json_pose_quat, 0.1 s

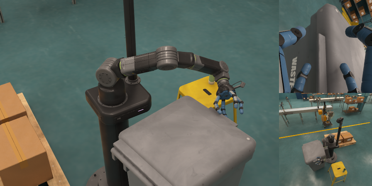R 465 436 882, 86 -35 -36, -30 -93 20, 97, tips 0 -57 147, 57 0 147, 0 57 147, -57 0 147. Camera 1562 -626 2183, -70 36 -62, 48 88 -4
{"arm": {"position": [0.465, 0.436, 0.882], "rotation": [0.167, 0.821, -0.073, 0.541], "gripper": 0.097, "thumb": [0.000, -0.057, 0.147], "index": [0.057, 0.000, 0.147], "middle": [0.000, 0.057, 0.147], "ring": [-0.057, 0.000, 0.147]}}

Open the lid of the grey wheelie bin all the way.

{"arm": {"position": [0.487, 0.416, 0.879], "rotation": [0.185, 0.818, -0.101, 0.535]}}
